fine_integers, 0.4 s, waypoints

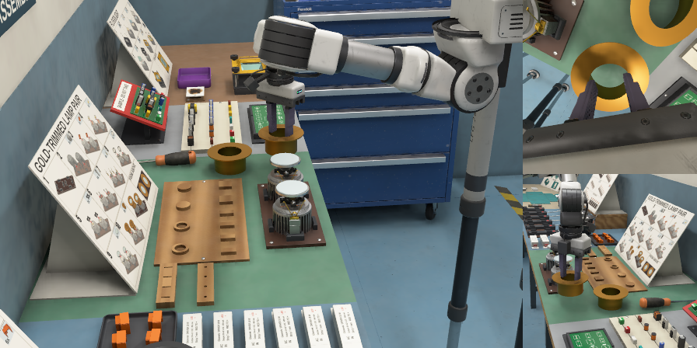R 551 -314 106, 0 0 -100, 68 -73 0, 40. Base. Camera 766 1242 741, -10 -90 -43, -99 12 -2
55057,-31445,10587,29174,11555,-47,3954,0,0,0

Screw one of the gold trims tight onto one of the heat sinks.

55521,-25062,15448,21484,22972,-101,4910,-13,1,1
